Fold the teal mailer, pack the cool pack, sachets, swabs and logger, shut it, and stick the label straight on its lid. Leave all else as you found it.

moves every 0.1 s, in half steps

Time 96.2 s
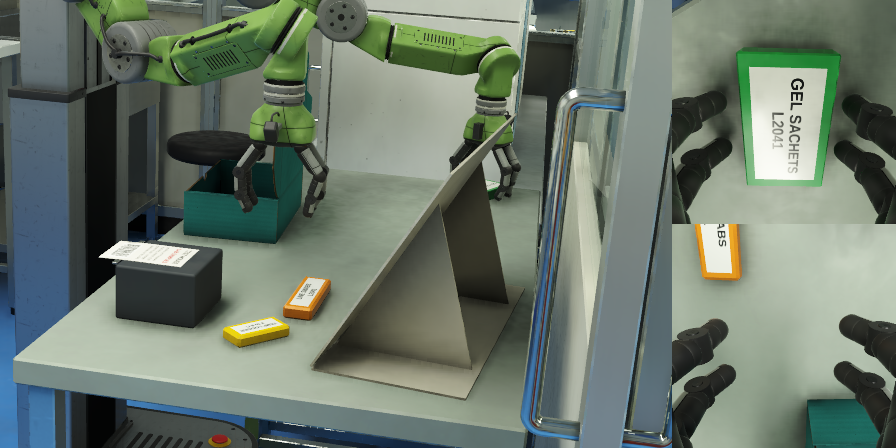C517 R485610633501600500401501514073t518456646i518545647m482545647r482456646e425564679 L580635770500600500579500439076t518546647i518454647m482454647r482546647e504555775

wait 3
Lt500494500i500505500m500505500r500495500
Lt500489500i500510500m500511500r500489500
Lt500488500i500511500m500512500r500488500
Lt500489500i500512500m500512500r500488500
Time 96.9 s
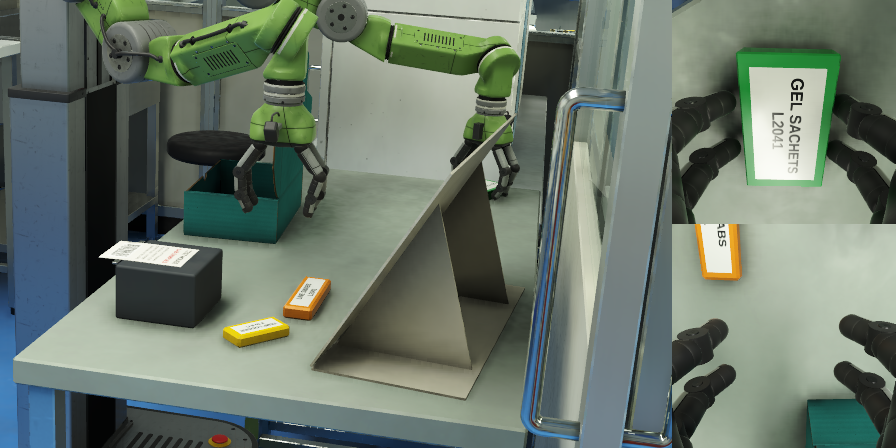C517 R485610633501600500401501514073t518456646i518545647m482545647r482456646e425564679 L580635770500600500579500439059t518536647i518462647m482463647r482537647e504555775

Lt500498499i500503499m500503499r500497499
Lt500495499i500508499m500508499r500493499
Lt500492498i500513497m500513497r500488497
Lt500491498i500513497m500514497r500487497
L498474500
L498432500i500512498m500512498r500487498
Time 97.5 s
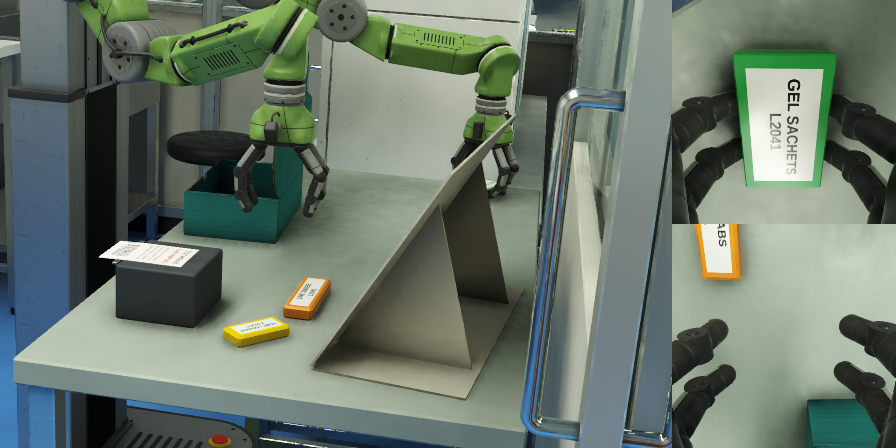C517 R485610633501600500401501514073t518456646i518545647m482545647r482456646e425564679 L580633770500600500579500438053t518534646i518465646m482466646r482534646e504554775

L496402500
L492396501500498500500
L477410510500494500500
L452438523500488502500
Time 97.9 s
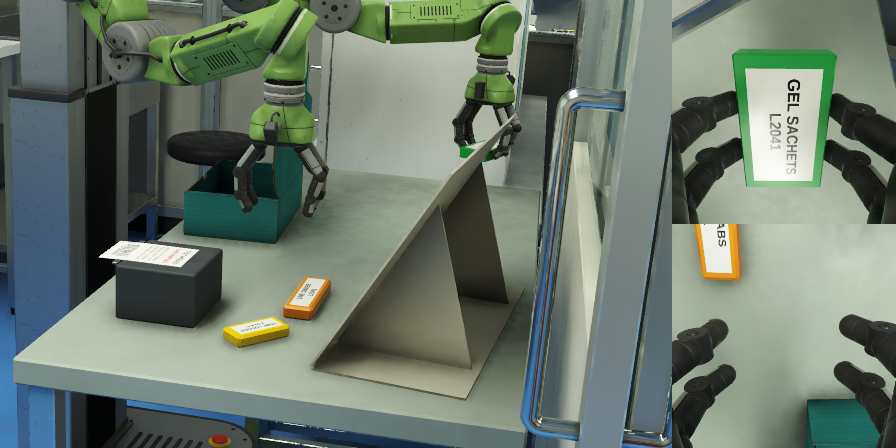C517 R484610633501600501401501514073t518456646i518545647m482545647r482456646e425564679 L578613771501600500580499440053t518534646i518465646m482466646r482534646e500551775

L426466535500480502500
L407486545500474502500
R502496498 L395496551500472502500
R508492493 L393498552500470502500
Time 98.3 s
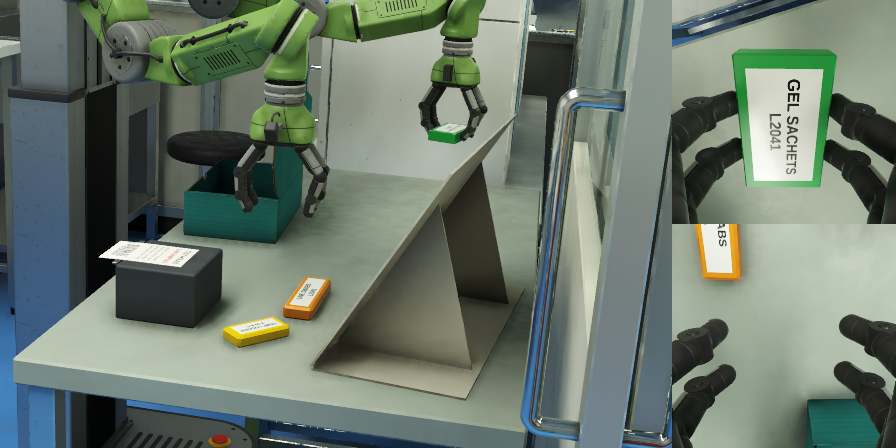C517 R485610633501600501401501514073t518456646i518545647m482545647r482456646e425564679 L560608780501600500589499455053t518534646i518465646m482466646r482534646e482556779

R513490489 L395500551500470502500
R519486487 L395500551500470502500
R521484485 L395500549500470504500
R521484485 L393500550500472504500
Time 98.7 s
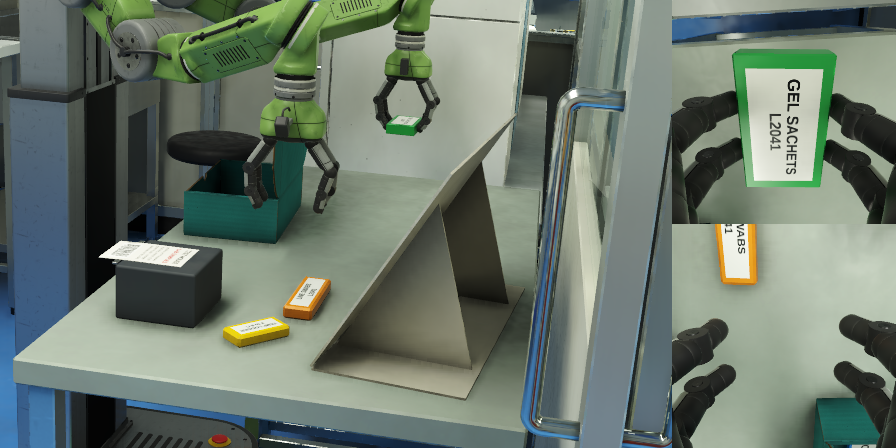C517 R489607630501600501401501514073t518456646i518545647m482545647r482456646e429563676 L538608791501600500597499475053t518534646i518465646m482466646r482534646e462560781

R521484485 L417500540500478502500
R521484485 L459500519
R521484485
R523484484 L500500500
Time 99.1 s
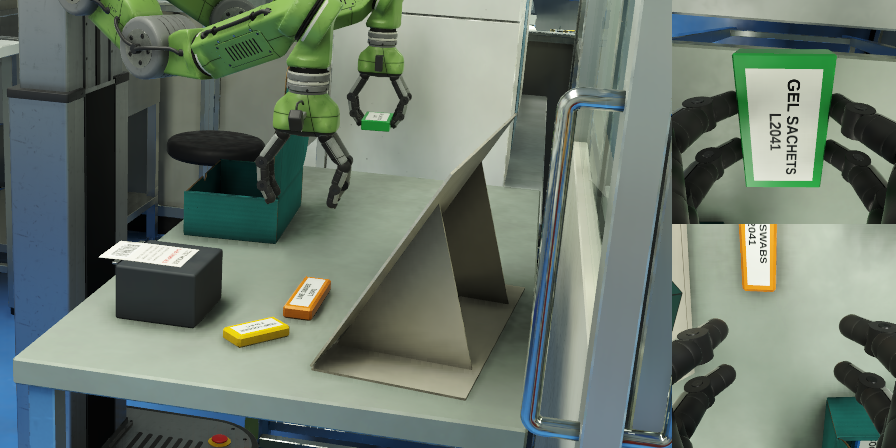C517 R494604626501600501401501514073t518456646i518545647m482545647r482456646e435561672 L527608796501600500599499485053t518534646i518465646m482466646r482534646e452561780

R517488487 L498500500500500502500
hold
L496498502
hold
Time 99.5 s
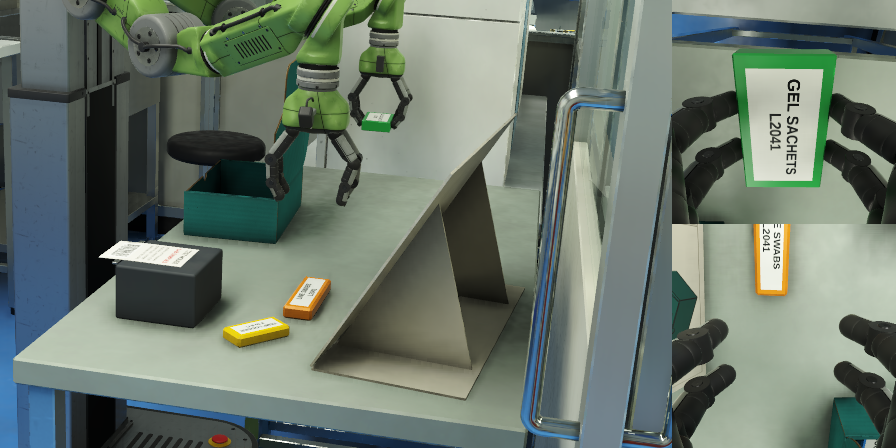C517 R496603625501600501401501514073t518456646i518545647m482545647r482456646e437560670 L527608796500600500599500485053t518534646i518465646m482466646r482534646e453561780

hold
hold
hold
R500500502 L500502500
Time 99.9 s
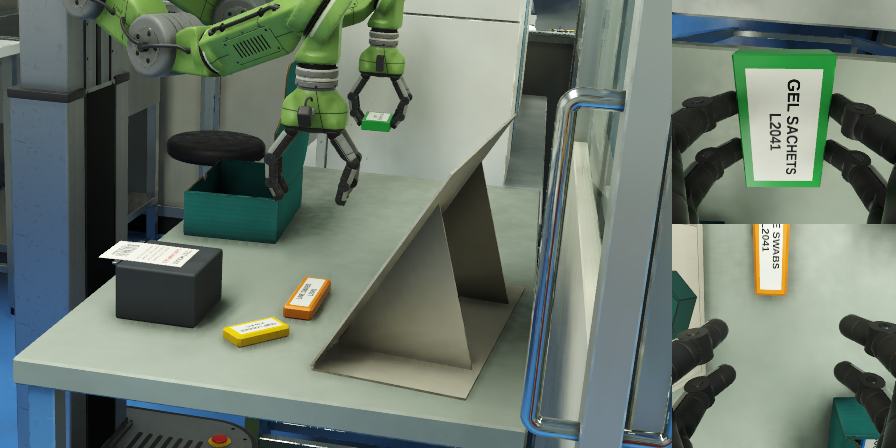C517 R496603625501600500401501514073t518456646i518545647m482545647r482456646e437560670 L527608796500600500599500485053t518534646i518465646m482466646r482534646e453561780

hold
R498498500
hold
hold
hold
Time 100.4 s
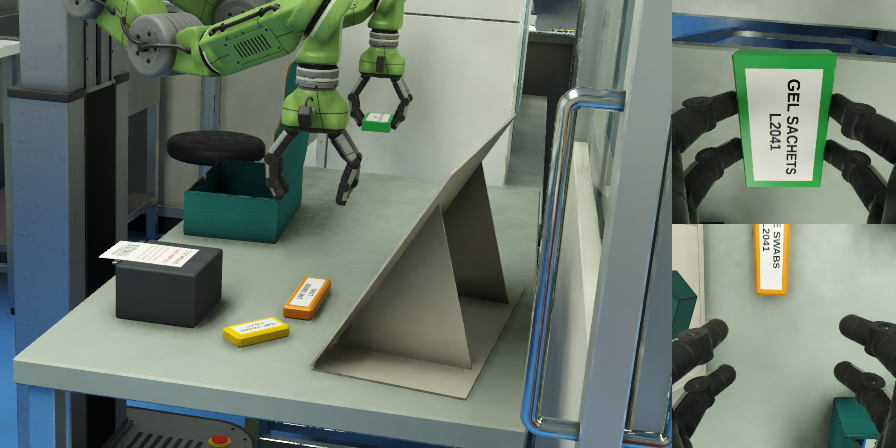C517 R496603625501600500401501514073t518456646i518545647m482545647r482456646e437560670 L527609796500600500599500485053t518534646i518465646m482466646r482534646e453561780

B495496500
B487488500
B478480499
B469472499
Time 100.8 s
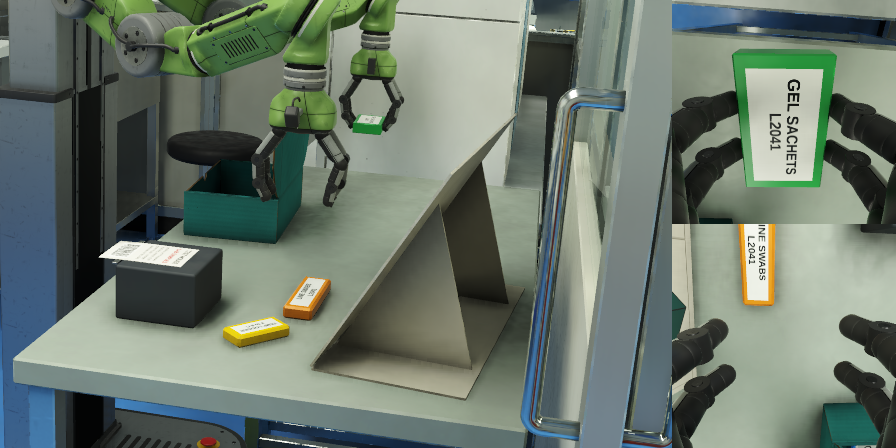C517 R489603621500600500401500514073t518456646i518545647m482545647r482456646e431560667 L520609792500600500599500485053t518534646i518465646m482466646r482534646e447561777

B462466499
B457461499
B453458498
B452457498
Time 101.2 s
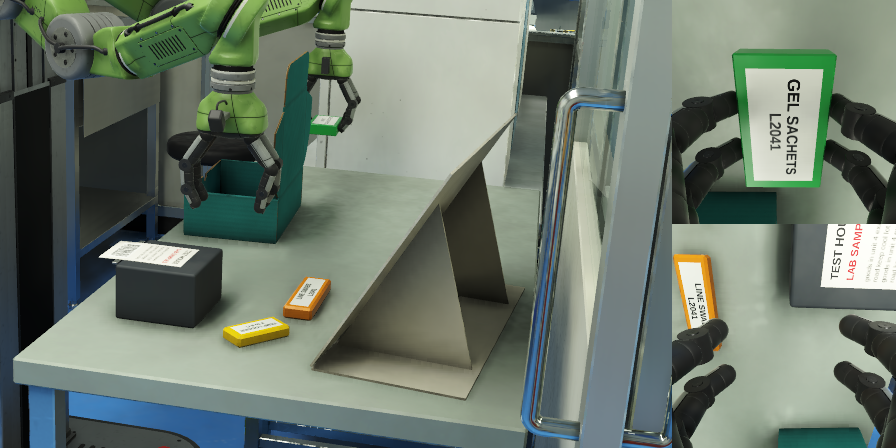C517 R465603607501600500401501515073t518456646i518545647m482545647r482456646e409560655 L497609778500600500599500484053t518534646i518465646m482466646r482534646e426561765

B452458499
B455460499
B458462499
B464468499
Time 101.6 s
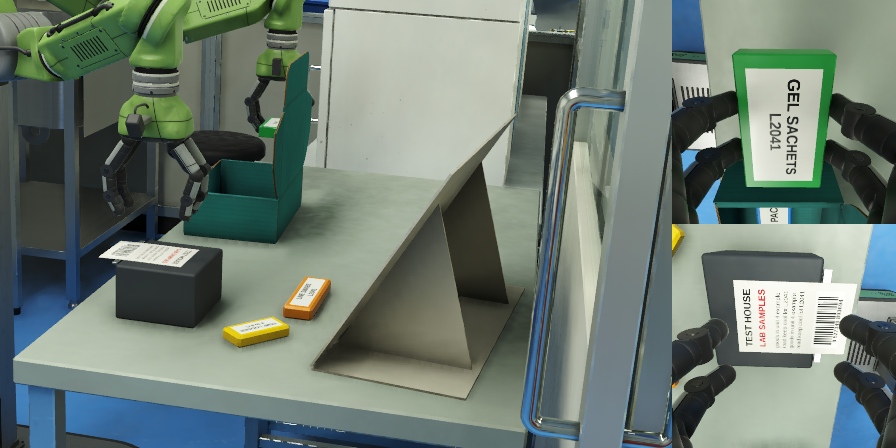C517 R442603593501600501401501515073t518456646i518545647m482545647r482456646e386560641 L475608764500600500599500484053t518534646i518465646m482466646r482534646e403561751

B471474499
B480482499
B489490499
hold
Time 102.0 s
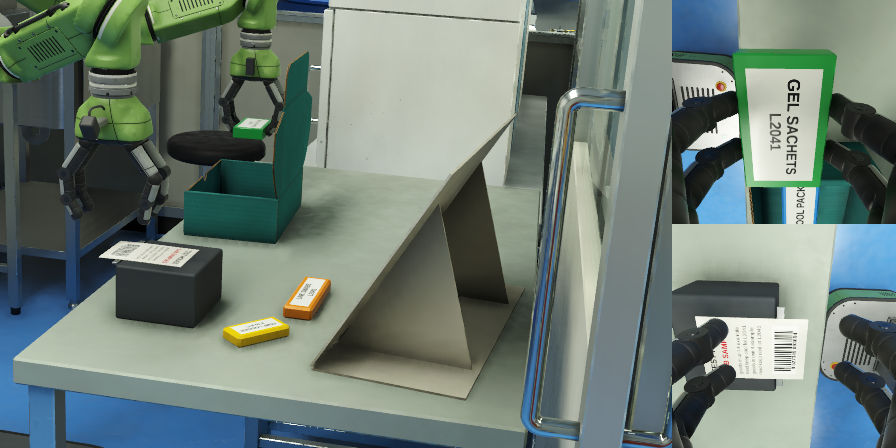C517 R433603588501600501401501515073t518456646i518545647m482545647r482456646e375560635 L466608759501600500599499484053t518534646i518465646m482466646r482534646e392561745

hold
hold
hold
hold
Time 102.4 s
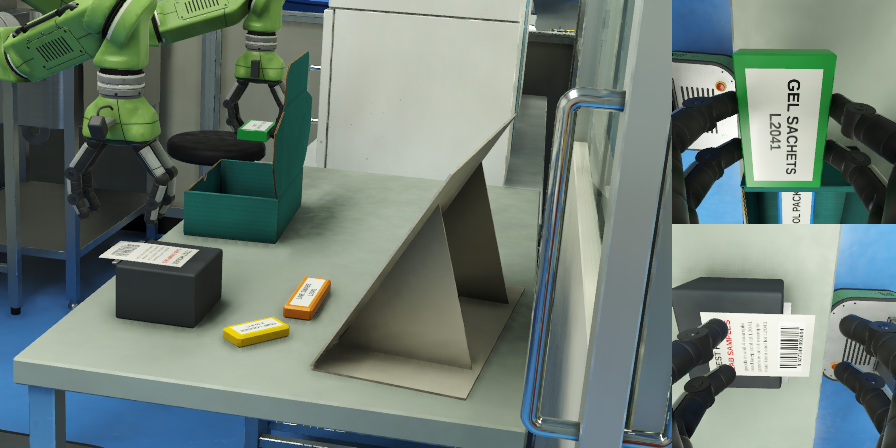C517 R435603589501600500401501515073t518456646i518545647m482545647r482456646e375560635 L467609760500600500599500484053t518534646i518465646m482466646r482534646e393561745

hold
hold
hold
hold
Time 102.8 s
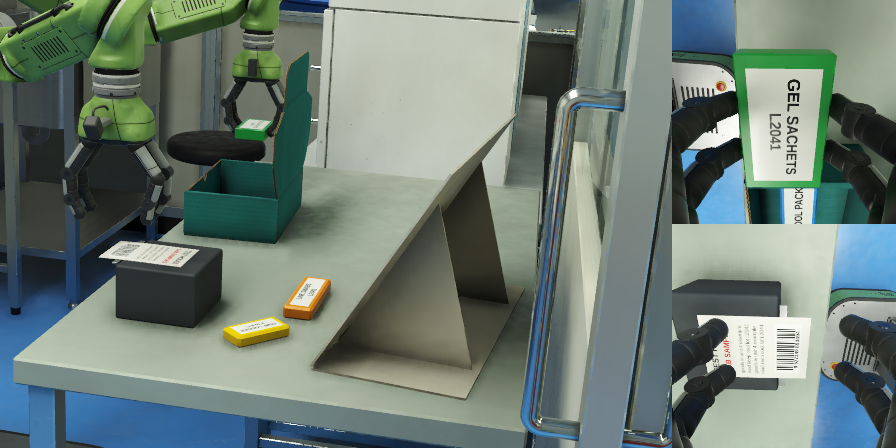C517 R434603588501600501401501515073t518456646i518545647m482545647r482456646e375560635 L467609759500600500599500484053t518534646i518465646m482466646r482534646e392561745

hold
L498500466
L497500430
L498502414
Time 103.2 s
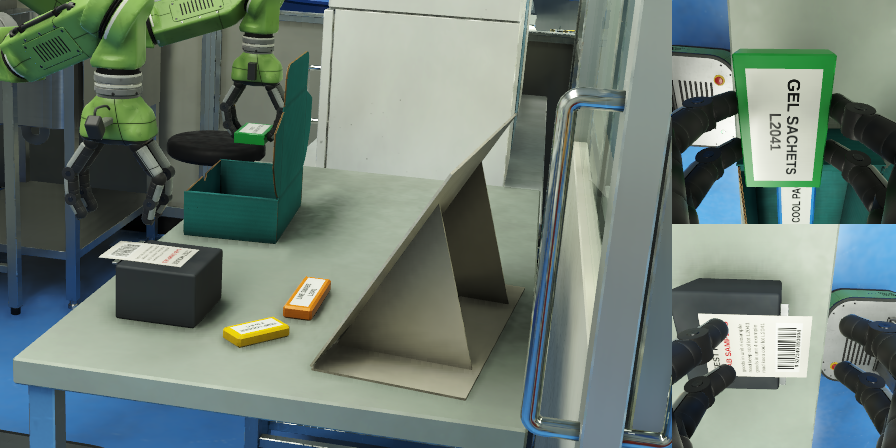C517 R434603589501600500401501515073t518456646i518545647m482545647r482456646e375560635 L467609750500600500599500484053t518534646i518465646m482466646r482534646e392562744

L500502414
L500504416
L500504418
L500504418
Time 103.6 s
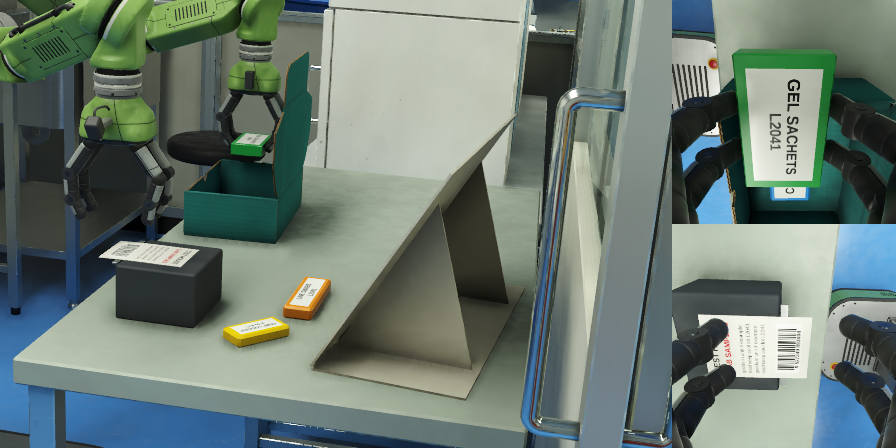C517 R434603588501600500401501515073t518456646i518545647m482545647r482456646e375560635 L467610731500600501599500484053t518534646i518465646m482466646r482534646e392563742

L500502418498498500500
L498502418
L498502418
L498502418
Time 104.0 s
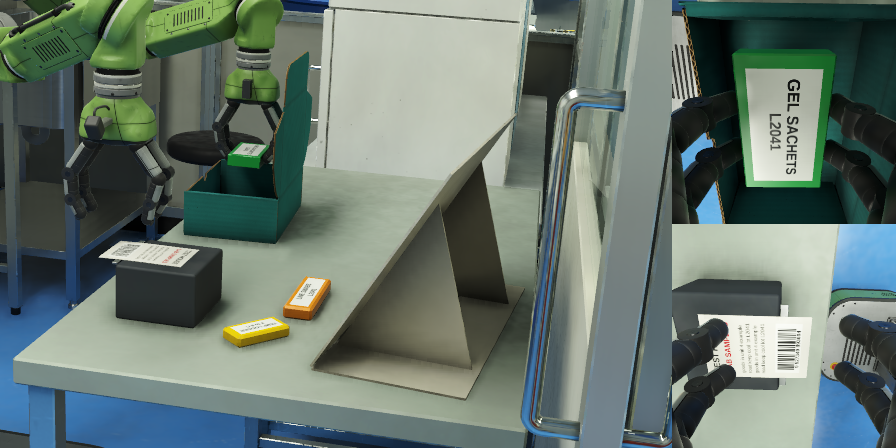C517 R434603588501600500401501515073t518456646i518545647m482545647r482456646e375560635 L467611713500600501599500485053t518534646i518465646m482466646r482534646e396565738

L501502424
L501500452
hold
hold
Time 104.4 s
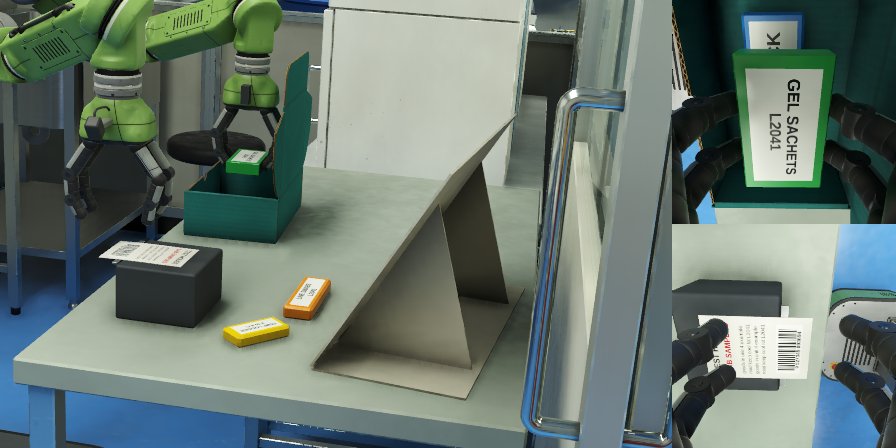C517 R434603588501600501401501515073t518456646i518545647m482545647r482456646e375560635 L467611704500600500599500485053t518534646i518465646m482466646r482534646e399565735

hold
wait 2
L498498502
hold
hold
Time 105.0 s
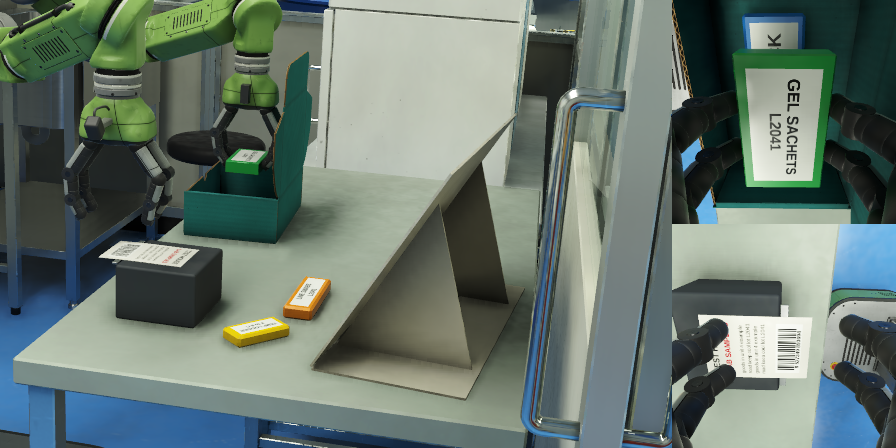C517 R434603588501600501401501515073t518456646i518545647m482545647r482456646e375560635 L467611705500600500599500485053t518534646i518465646m482466646r482534646e399565735

L496528504
L496560504
L496570502
L498562500
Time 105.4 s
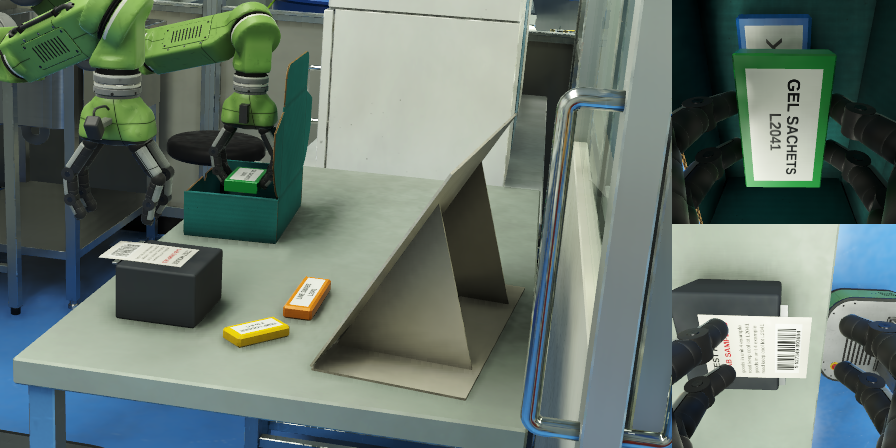C517 R434603588501600500401501515073t518456646i518545647m482545647r482456646e375560635 L467621705499600500599501485053t518534646i518465646m482466646r482534646e397570736

L498546500
L498530500
L498512500
L498502502
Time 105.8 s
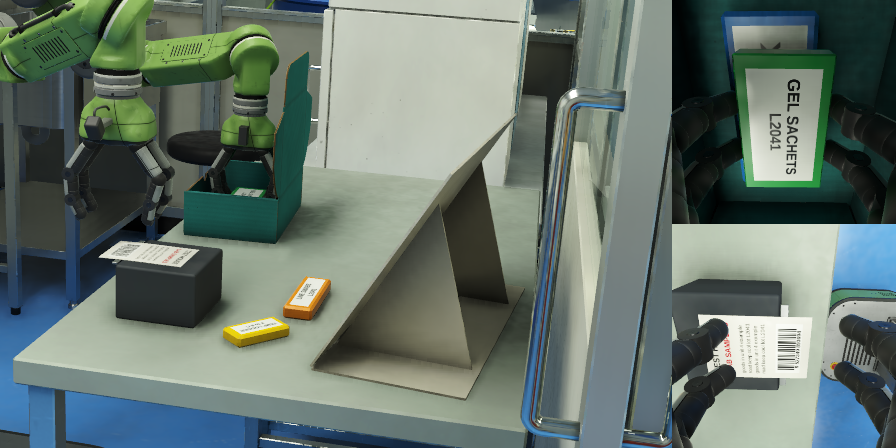C517 R434603588501600501401501515073t518456646i518545647m482545647r482456646e375560635 L467629705500600500599500485053t518534646i518465646m482466646r482534646e397573736

hold
hold
Rt500503500i500497500m500498500r500503500 Lt500494499i500509499m500509498r500490498
Rt500505500i500495500m500495500r500505500 Lt500498500i500503500m500503500r500497500
Ri500495500r500505500 Lt500501500i500499500m500499500r500501500
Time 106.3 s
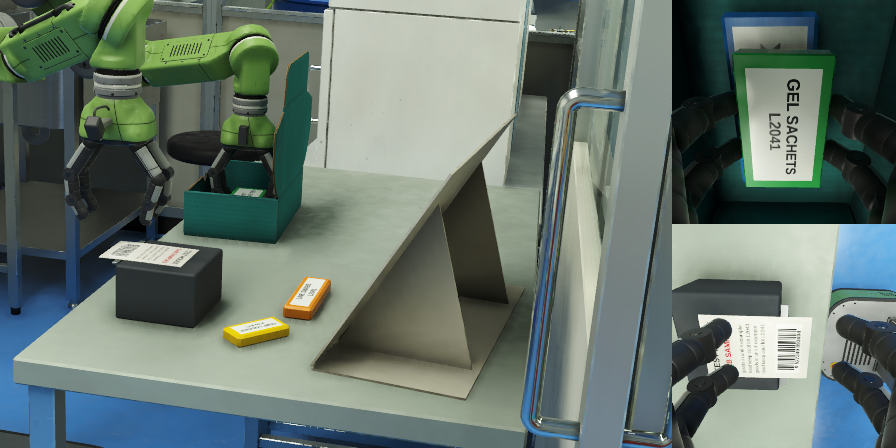C517 R434603588501600501401501515067t518459646i518542647m482542647r482459646e375560635 L467629705500600500599500485054t518534646i518464647m482465646r482535646e397573736

Rt500505500i500495500m500495500r500505500 Lt500501500i500499500m500499500r500501500
Rt500501500i500498500m500498500r500502500 Lt500502500i500498500m500499500r500502500
Rt500505500i500492499m500492499r500508500 Lt500502500i500498500m500498500r500502500
Rt500501500i500498500m500498500r500502500 Lt500506500i500495500m500494500r500505500
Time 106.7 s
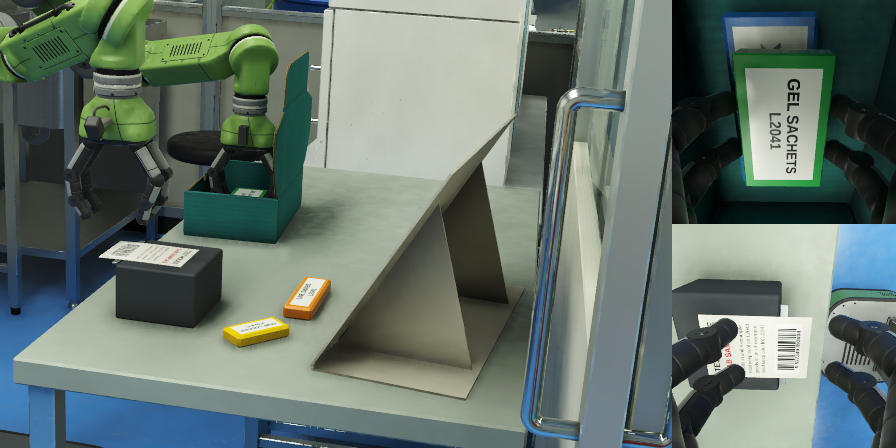C517 R434603588501600501401501515057t518463646i518536646m482536646r482464646e375560635 L467629705500600500599500485059t518537646i518462647m482463647r482537647e397573736

Rt500505499i500493499m500493499r500507499 Lt500507500i500494500m500493500r500506500
Rt500499500i500502500m500502500r500498500
Rm500502500 Lr500503500
R504498502 L498496502
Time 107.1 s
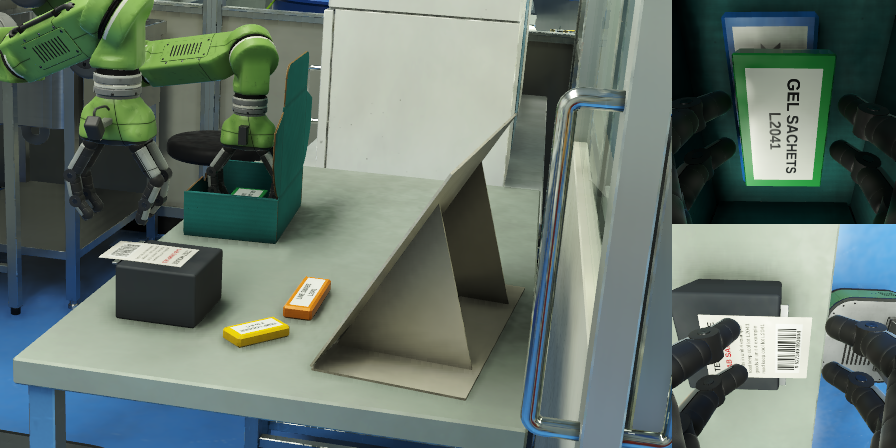C517 R434603588501600501401501515057t518463646i518536646m482536646r482464646e375560635 L467629705500600500599500485070t518543646i518457647m482457647r482543647e397573736

R537502507 L498476502
R573506513500502500500 L498450502
R591506516 L500434504
R593508518500502500500 L499430512
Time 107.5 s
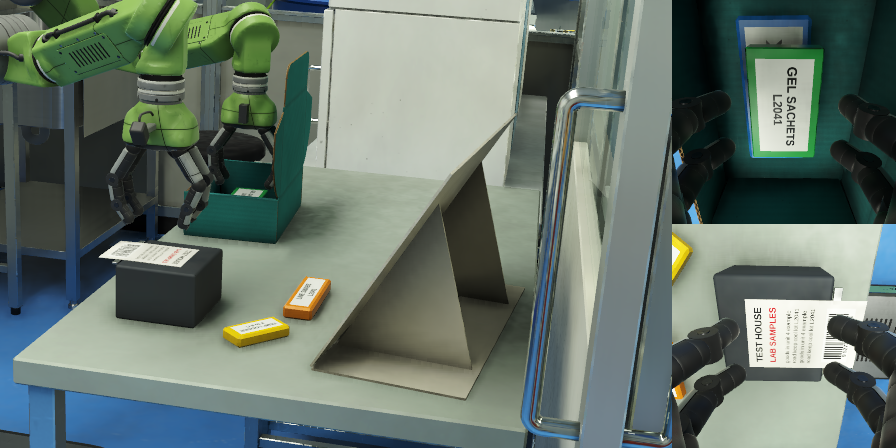C517 R449604591500600501401500516058t518463646i518537646m482537646r482463646e384560631 L467618706500600500599500485071t518543646i518457647m482457647r482543647e397570736

R591508518498504500500 L497446538
R591506518 L495468567
R591504518 L496484586
R591504516500502498500 L497492594
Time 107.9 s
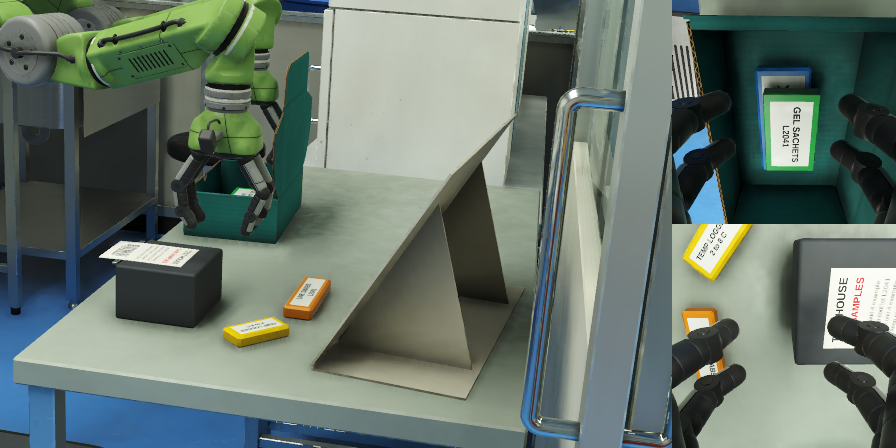C517 R470606594499600500402499518058t518463646i518537646m482537646r482463646e400558627 L467611720500600499599500485071t518543646i518457647m482457647r482543647e394566739

R591506516 L497496596
R593508516500502496500 L497496596e485486513
R593508516498504496500 L495496597
R585504516 L495494595
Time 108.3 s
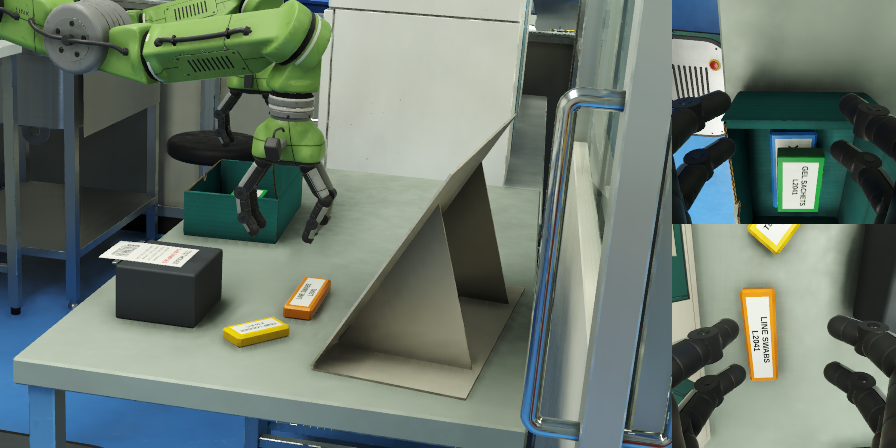C517 R490608597499600500402499520058t518463646i518537646m482537646r482463646e416552625 L466610741500600499599500485071t518543646i518457647m482457647r482543647e391564742

R551500512 L495494597
R516498505 L495494597
R500498500500500498500 L495494597
R496498500 L494494589
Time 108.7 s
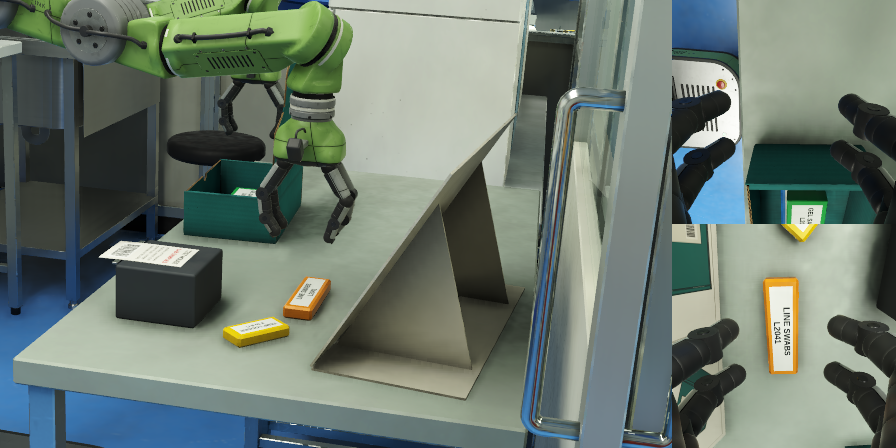C517 R494608598500600500402500520058t518463646i518537646m482537646r482463646e422549624 L466609762500600499599500485071t518543646i518457647m482457647r482543647e391562745

L496496554
R498500500 L499498518
hold
hold
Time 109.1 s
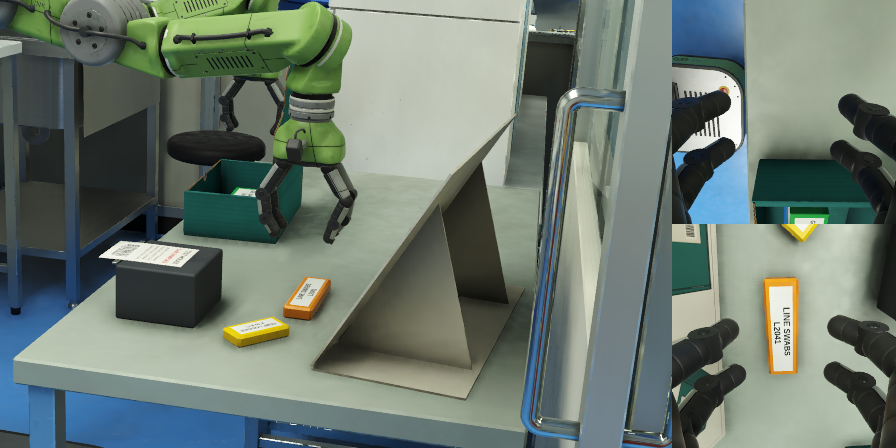C517 R494609598500600500402500520058t518463646i518537646m482537646r482463646e422549624 L466609766500600500599500485071t518543646i518457647m482457647r482543647e393561746

hold
hold
R496498500
R496498500 L496498498
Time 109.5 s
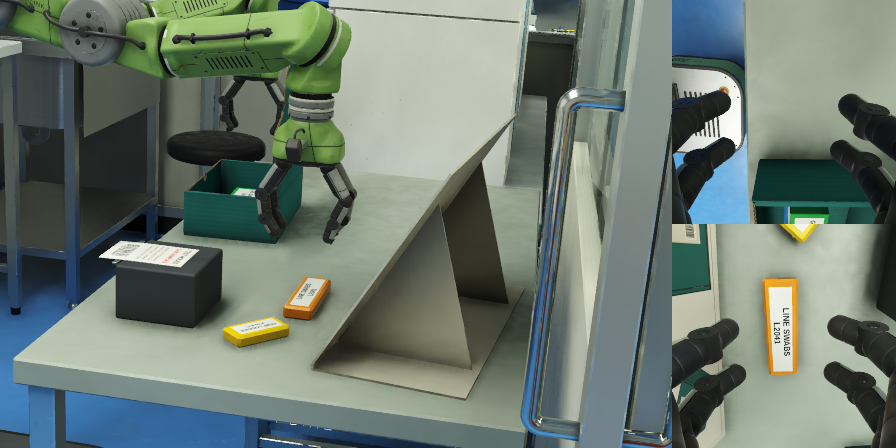C517 R494609598500600500402500520058t518463646i518537646m482537646r482463646e422549624 L465609766500600500599500485071t518543646i518457647m482457647r482543647e392561746

R496498500
hold
L498500500
hold
R499512508
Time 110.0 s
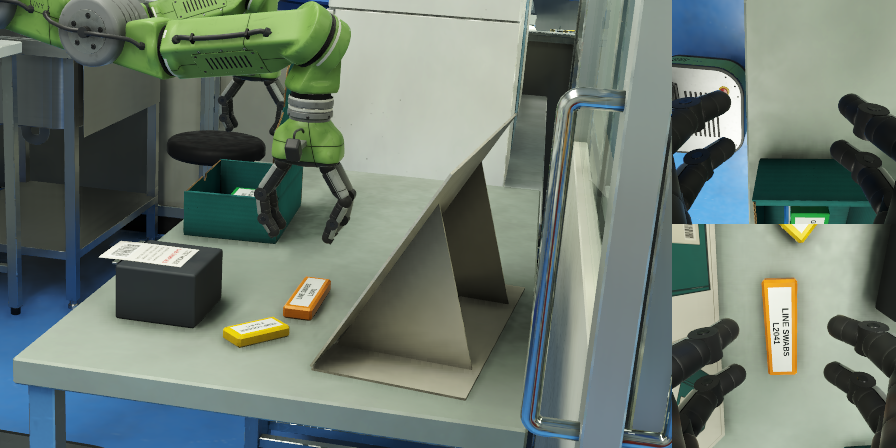C517 R494609598500600500402500520058t518463646i518537646m482537646r482463646e421549624 L465609766500600500599500485071t518543646i518457647m482457647r482543647e392561746

R503536520
R506556528
R506560530
R506562528
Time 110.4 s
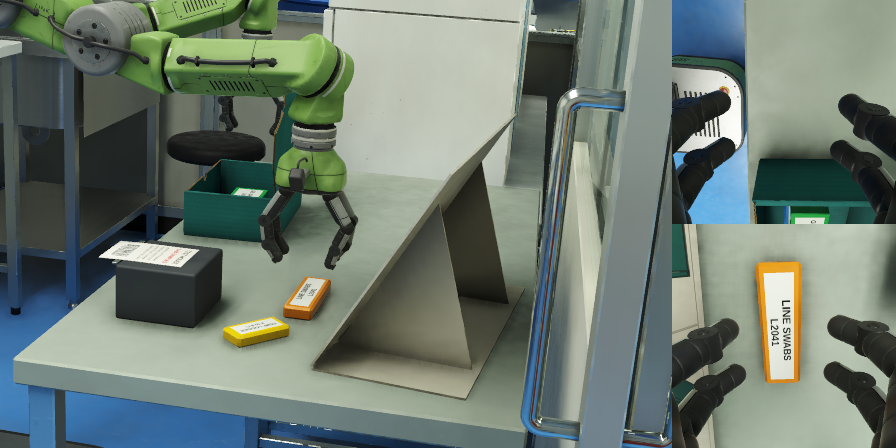C517 R496621604499600500402499520058t518463646i518537646m482537646r482463646e422553627 L465609766500600500599500485071t518543646i518457647m482457647r482543647e392561746

R503566520
R501564512
R498552504
R498534502
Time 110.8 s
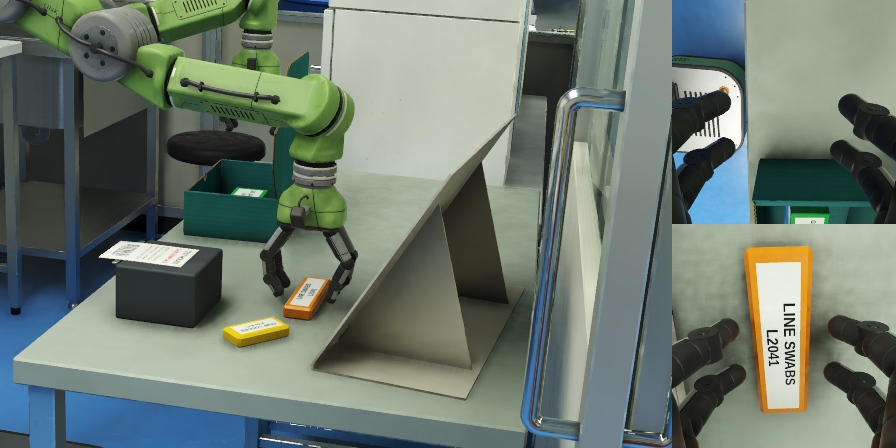C517 R496634606499600500402499520058t518463646i518537646m482537646r482463646e424555628 L465609766500600500599500485071t518543646i518457647m482457647r482543647e392561746

R498514500
hold
hold
R496498500t500503500i500498500m500497500r500503500
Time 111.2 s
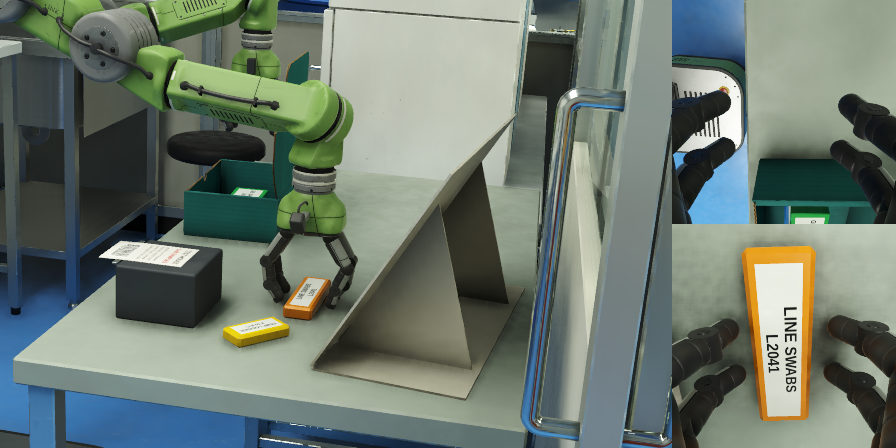C517 R496635606500600500402500520058t518463646i518537646m482537646r482463646e424555628 L465609766500600500599500485071t518543646i518457647m482457647r482543647e392561746

Rt500508500i500492500m500492500r500508500
Rt500512500i500488500m500488500r500512500
Rt500512500i500488500m500488500r500512500
R498498500t500507500m500493500r500507500
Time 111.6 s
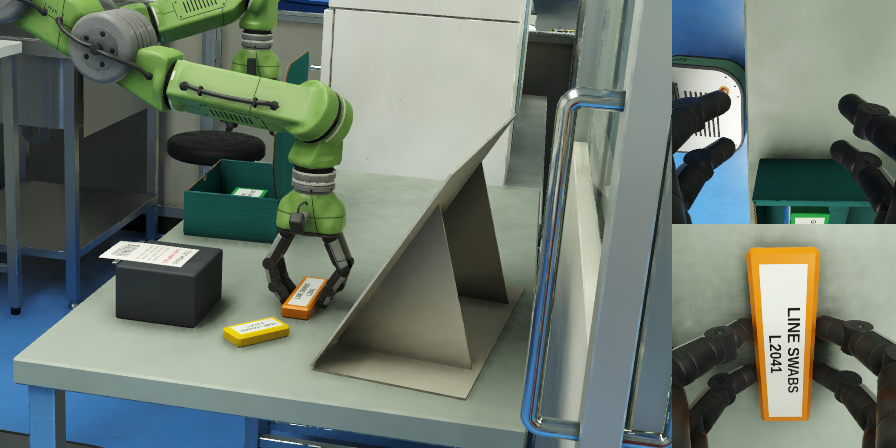C517 R496635606500600500402500520037t518474647i518527647m482527647r482474647e424555628 L465609766500600500599500485071t518543646i518457647m482457647r482543647e392561746

Rt500502499i500496499m500495499r500504499
Rt500505498i500490497m500490497r500509497
Rt500508497i500487496m500487496r500512496
R498492500
R498456500i500489497
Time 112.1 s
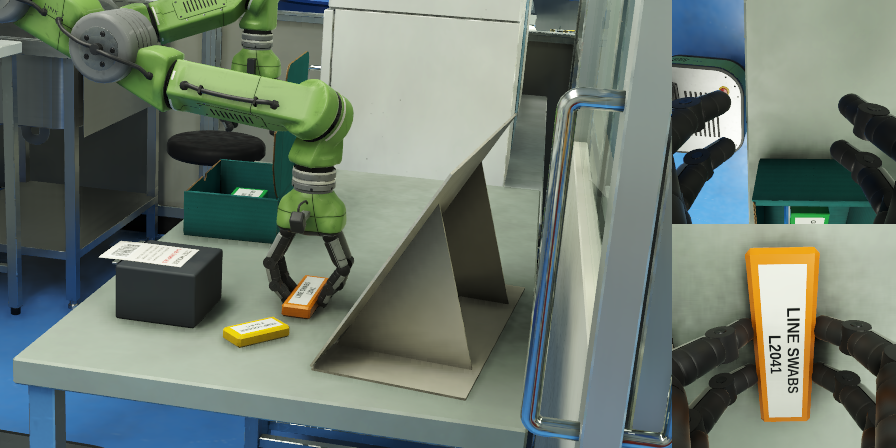C517 R496634606499600500402499520036t518475646i518526646m482526646r482474646e424555628 L465609766500600500599500485071t518543646i518457647m482457647r482543647e392561746

R498418500
R496400502
R490404507500504500500
R475424522500512500500
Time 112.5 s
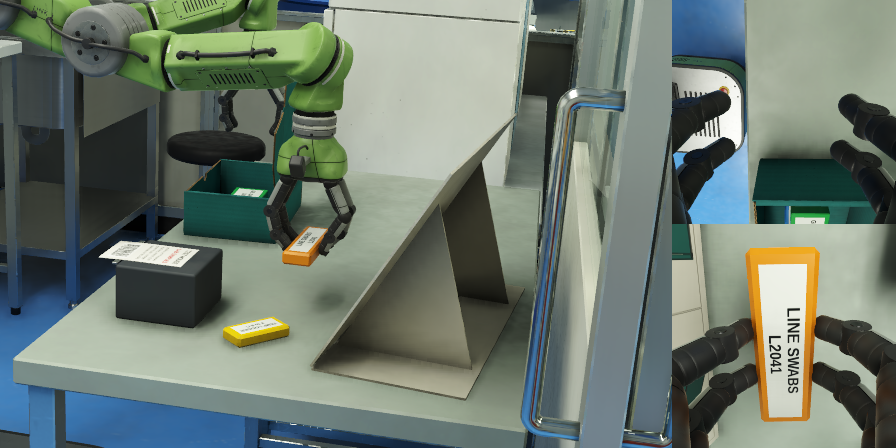C517 R495614607501600499403501523036t518475646i518526646m482526646r482474646e421554629 L465609766500600500599500485071t518543646i518457647m482457647r482543647e392561746

R459450539500522502500
R440476558502532502500
R427492571502540502500
R421500578500544502500
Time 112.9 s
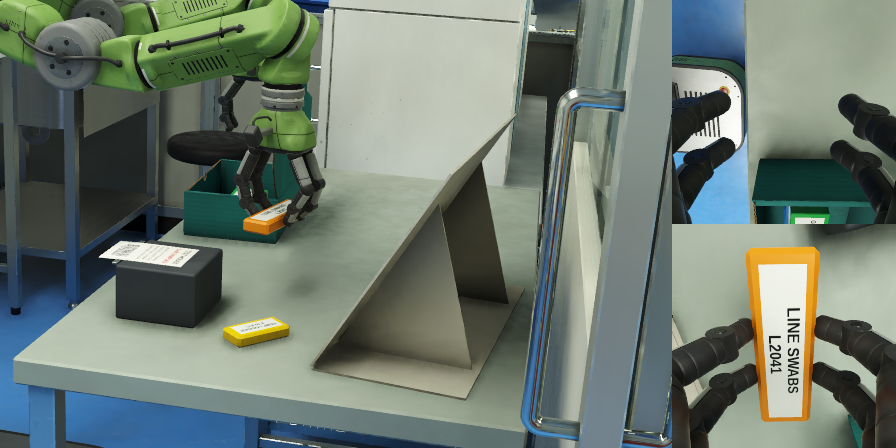C517 R482609620501600500411501546036t518475646i518526646m482526646r482474646e410560635 L465609766500600500599500485071t518543646i518457647m482457647r482543647e392561746

R419502578500544502500
R419502578502544502500
R421502578502544502500
R425502579502544502500
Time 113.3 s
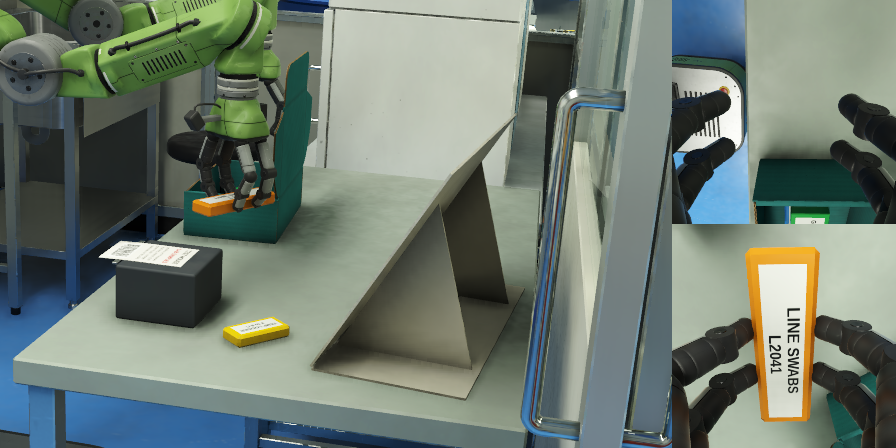C517 R466610637501600500431501572036t518475646i518526646m482526646r482474646e393568643 L465609766500600500599500485071t518543646i518457647m482457647r482543647e392561746

R429504581500544504500
R442502588500544504500e454508523
R456502595502544502500e467504520
R479502598502544500500e489500521
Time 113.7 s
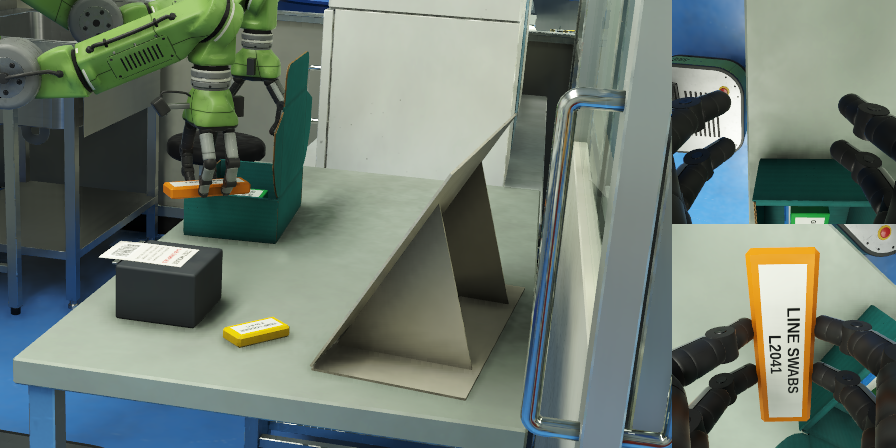C517 R455610656500600500458501591036t518475646i518526646m482526646r482474646e382571648 L465609766500600500599500485071t518543646i518457647m482457647r482543647e392561746

R497502596502542502500e512498523
R515502595502540502500e530496528
R526502592502540500500
R532500592502540500500
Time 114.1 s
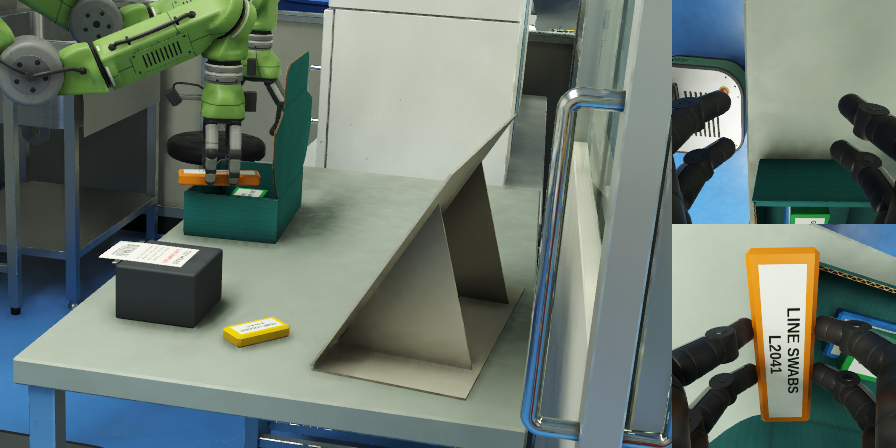C517 R459611677500600499487501599036t518475646i518526646m482526646r482474646e388570654 L465609766500600500599500485071t518543646i518457647m482457647r482543647e393561746

R534498592502540500500
R534500592502540498500
R530500584502536498500
R518498551502522500500
